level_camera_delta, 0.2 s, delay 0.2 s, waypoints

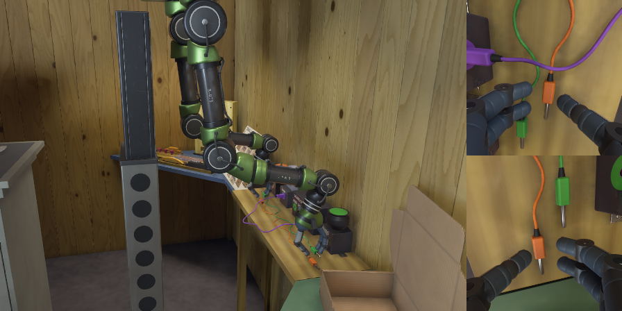R 270 645 1114, 20 98 4, 95 -20 24, 26, tips 0 -22 146, 12 21 147, -12 21 147. L 138 645 1610, 20 98 5, -95 21 -22, 26, tips 0 22 146, 12 -21 147, -12 -21 147. Base. Camera 1516, 0 28 96, 100 -1 0

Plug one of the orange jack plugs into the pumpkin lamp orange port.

R500506500500499503499i500501499m500500500 L500506500500501500499t500500500i500500500m500500500 B500500500
